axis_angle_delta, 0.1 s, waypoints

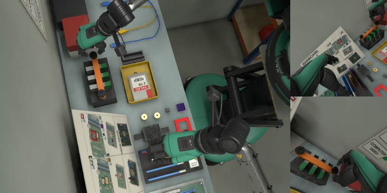R 686 -154 154, 0 0 -100, 100 6 0, 19, tips 14 23 125, 16 69 126, 6 45 64, -10 41 58, -22 40 52. L 483 185 246, 0 0 -100, -100 0 0, 96, tips 15 12 123, 21 -106 124, 4 -106 125, -12 -107 122, -28 -104 102. Base. Camera 612 240 1026, -9 -25 -96, -99 14 6

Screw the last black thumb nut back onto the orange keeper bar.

right position: -3.4 -0.3 3.7; rotation: -0.45 0.32 0.84 0.1; gripper: 4.6; thumb: 0.1 -1.9 0.0; index: -0.1 2.0 0.0; middle: 0.0 -0.1 0.8; ring: 0.0 -0.1 0.7; little: 0.0 -0.1 0.5
left position: 0.0 0.0 0.0
base: 0.0 0.0 0.0
